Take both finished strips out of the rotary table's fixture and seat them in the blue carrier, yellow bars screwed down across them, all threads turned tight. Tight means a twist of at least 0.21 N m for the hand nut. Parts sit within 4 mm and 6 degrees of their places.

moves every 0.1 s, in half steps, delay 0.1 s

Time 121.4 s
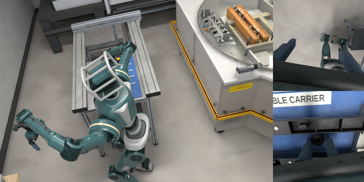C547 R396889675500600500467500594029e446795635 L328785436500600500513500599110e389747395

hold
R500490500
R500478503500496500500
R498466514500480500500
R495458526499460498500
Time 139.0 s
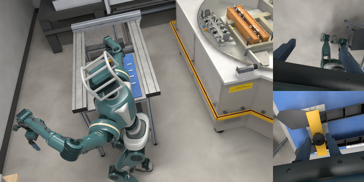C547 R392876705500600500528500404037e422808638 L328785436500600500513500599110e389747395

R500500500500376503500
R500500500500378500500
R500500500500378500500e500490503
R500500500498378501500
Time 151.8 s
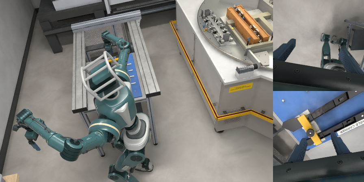C547 R393855695500600501487501401060e439797637 L328785436500600500513500599110e389747395

R508434451497500500500e540478487
R504458466
R502480483
hold
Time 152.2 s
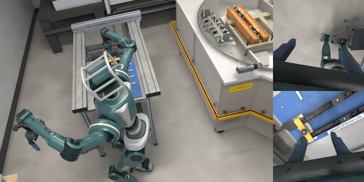C547 R395842685500600501487501401060e449792634 L328785436500600500513500599110e389747395

R500500500
hold
hold
hold
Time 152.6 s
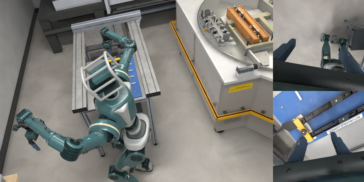C547 R395842685500600500487500401060e449792634 L328785436500600500513500599110e389747395

hold
hold
hold
hold
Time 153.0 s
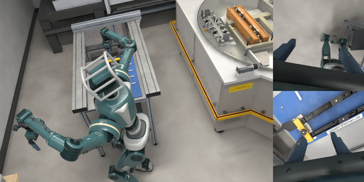C547 R395842685500600500487500401060e449792634 L328785436500600500513500599110e389747395

done
